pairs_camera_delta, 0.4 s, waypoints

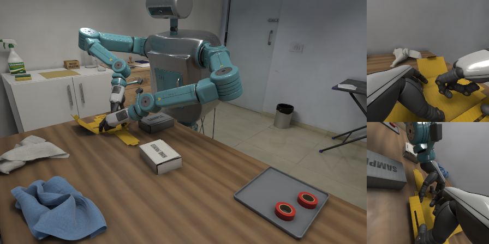R -282 -20 967, -4 93 37, -11 36 -93, 32, tips 16 14 107, 16 78 108, 6 44 75. L -293 20 905, -42 41 81, 82 -21 54, 53, tips 16 -1 125, 15 -94 126, 6 -43 74. Base. Camera 408, 3 -91 -40

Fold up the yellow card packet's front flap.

R: position x=+6 y=-30 z=-8 rotation rx=-2.6 ry=-0.2 rz=+0.4 grip=-1 thumb thumb_x=+0 thumb_y=+1 thumb_z=+0 index index_x=+0 index_y=+0 index_z=-1 middle middle_x=+0 middle_y=+0 middle_z=+1 | L: position x=+2 y=+10 z=+5 rotation rx=-0.9 ry=+0.3 rz=+0.1 grip=+3 thumb thumb_x=-17 thumb_y=+4 thumb_z=-3 index index_x=+0 index_y=+1 index_z=+0 middle middle_x=+0 middle_y=+0 middle_z=+0 | base forward=+0 left=+0 turn_left=+0.0
